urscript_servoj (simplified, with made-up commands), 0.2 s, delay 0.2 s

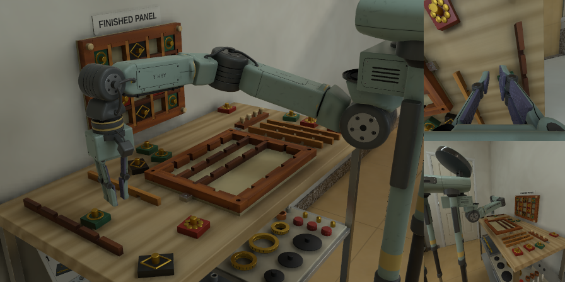R joints -8 105 -87 80 -75 96 -76, 606 438 80, -1 0 -100, 27 96 -1, 20. Torso joints 619. Base. Camera -95 995 548, 57 -73 -38, -79 -61 -3
servoj([-0.1364, 1.8343, -1.5213, 1.3915, -1.3091, 1.6693, -1.3225])
rq_move(213)
set_torso([0.619])
set_base([0.000, 0.000, 0.0000])

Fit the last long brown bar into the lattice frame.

servoj([-0.3451, 1.7976, -1.5598, 1.1075, -1.3695, 1.6734, -1.6410])
set_base([0.000, 0.000, -0.0001])
